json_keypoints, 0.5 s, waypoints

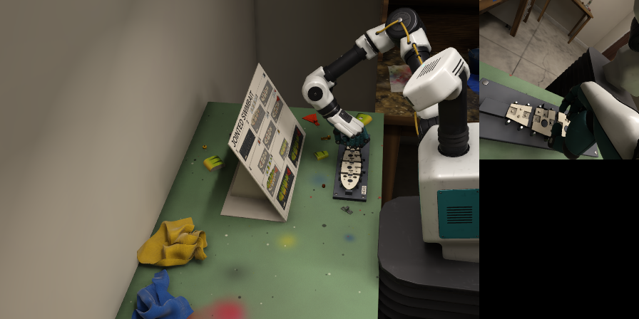R 290 -338 65, -6 2 -100, -97 23 6, 10, tips 17 29 107, 18 65 108, 7 43 74, -10 40 66, -21 39 60. Base. Camera 254 1165 1226, 20 -75 -63, -98 -21 -5
{"arm": {"points": [296.8, -340.2, 184.7, 304.8, -341.6, 64.0, 275.5, -334.6, 65.8], "thumb": [17.2, 29.0, 106.8], "index": [17.6, 64.9, 107.9], "middle": [6.6, 43.3, 73.7], "ring": [-9.5, 40.4, 66.0], "little": [-20.9, 39.1, 59.8]}, "base": [0.0, 0.0, 0.000]}

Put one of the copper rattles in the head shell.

{"arm": {"points": [318.9, -294.5, 195.8, 328.9, -299.8, 75.4, 303.8, -283.5, 76.3], "thumb": [17.3, 28.9, 106.8], "index": [17.6, 64.9, 107.8], "middle": [6.6, 43.5, 73.4], "little": [-21.5, 39.1, 59.2]}}
